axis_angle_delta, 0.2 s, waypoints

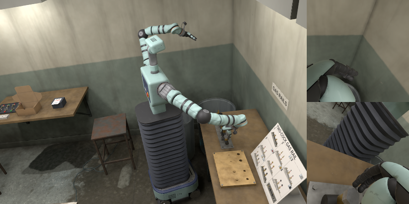R 367 -417 56, 0 1 -100, -57 82 1, 35, tips 13 15 105, 18 63 105, 3 63 105. L 427 236 597, 65 -54 -53, -41 -84 36, 81, tips 13 10 103, 18 -89 104, 3 -89 105. Base. Camera -292 -1665 1287, 12 84 -53, 96 -24 -16

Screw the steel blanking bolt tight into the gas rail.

right position: -0.1 0.0 0.0; rotation: -0.02 0.01 1.00 27.1; thumb: 0.0 0.0 0.0; index: 0.0 0.1 0.0; middle: 0.0 0.0 0.0
left position: -0.1 0.0 0.0; rotation: -0.70 -0.57 -0.43 0.1
